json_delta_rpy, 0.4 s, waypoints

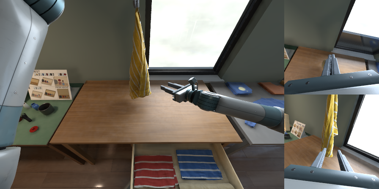R 640 -150 1144, 79 50 -36, 53 -85 0, 48. L 828 29 1520, 61 0 -79, 27 -94 21, 2. Base. Head 0 45. Camera 138 -2 1578, 70 0 -71, 0 -100 0

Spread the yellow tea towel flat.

{"right": {"position": {"x": 6.6, "y": -4.9, "z": -21.5}, "rotation": {"roll": 0.6, "pitch": -0.9, "yaw": 0.0}}, "left": {"position": {"x": 1.0, "y": 2.2, "z": 0.5}, "rotation": {"roll": -8.4, "pitch": 0.6, "yaw": 10.8}, "grip": 0.04}, "head": {"pan": 0.0, "tilt": -0.1}}
